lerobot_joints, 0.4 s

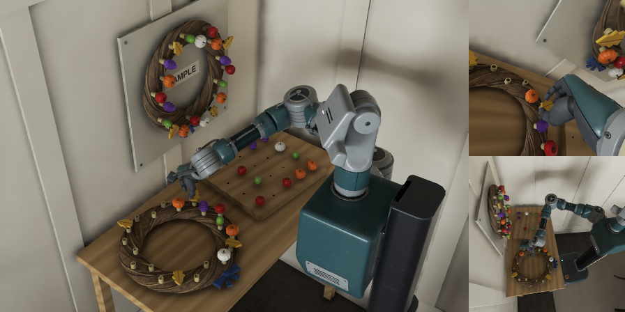R joints 87 36 -105 100 45 -78 101, 602 -115 118, 2 -1 -100, 90 -43 2, 10, tips 16 29 123, 16 65 124, 6 44 73, -10 40 65, -21 39 58. Torso joints 658. Base. Camera -247 903 1317, 43 -65 -62, -83 -56 0
{"j1.pos": 87.0, "j2.pos": 36.0, "j3.pos": -105.2, "j4.pos": 99.8, "j5.pos": 44.9, "j6.pos": -77.8, "j7.pos": 100.8, "grip.pos": 10, "thumb_x.pos": 15.6, "thumb_y.pos": 29.5, "thumb_z.pos": 122.7, "index_x.pos": 16.0, "index_y.pos": 64.9, "index_z.pos": 123.9, "middle_x.pos": 6.4, "middle_y.pos": 43.5, "middle_z.pos": 72.7, "ring_x.pos": -9.9, "ring_y.pos": 40.2, "ring_z.pos": 64.6, "little_x.pos": -21.4, "little_y.pos": 39.0, "little_z.pos": 58.4, "t1.pos": 658.2, "forward.pos": 0.0, "left.pos": 0.0, "turn_left.pos": 0.0}

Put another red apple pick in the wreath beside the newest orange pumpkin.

{"j1.pos": 88.8, "j2.pos": 52.3, "j3.pos": -107.1, "j4.pos": 105.1, "j5.pos": 43.9, "j6.pos": -70.1, "j7.pos": 92.8, "grip.pos": 29, "thumb_x.pos": 14.4, "thumb_y.pos": 17.0, "thumb_z.pos": 124.8, "index_x.pos": 14.6, "index_y.pos": 76.6, "index_z.pos": 125.7, "middle_x.pos": 6.3, "middle_y.pos": 43.7, "middle_z.pos": 74.1, "ring_x.pos": -10.0, "ring_y.pos": 40.3, "ring_z.pos": 66.0, "little_x.pos": -21.3, "little_y.pos": 39.1, "little_z.pos": 59.8, "t1.pos": 660.5, "forward.pos": -0.1, "left.pos": -0.2, "turn_left.pos": 0.0}
